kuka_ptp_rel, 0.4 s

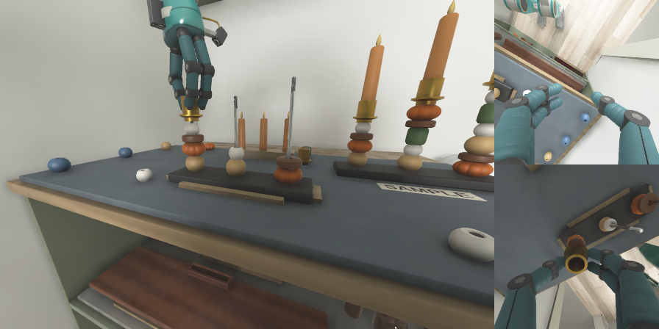R joints 150 28 -104 72 -52 80 27, 508 75 162, 0 -1 -100, -78 -63 1, 30, tips 0 -24 145, 12 24 146, -12 23 147. L joints 150 104 -101 119 -66 97 140, 405 340 187, 0 0 -100, -9 100 0, 42, tips 0 30 146, 12 -29 146, -12 -29 147. Torso joints 361. Base. Head -4 16. Camera 185 -6 131, 96 -7 -27, -7 -100 0

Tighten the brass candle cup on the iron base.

R: GRIP(22.8)
R: SET_thumb({thumb_x 0.0, thumb_y -1.8, thumb_z 0.0})
R: SET_index({index_x 0.0, index_y -6.3, index_z 0.6})
R: SET_middle({middle_x 0.0, middle_y -7.0, middle_z 0.0})
L: GRIP(42.8)
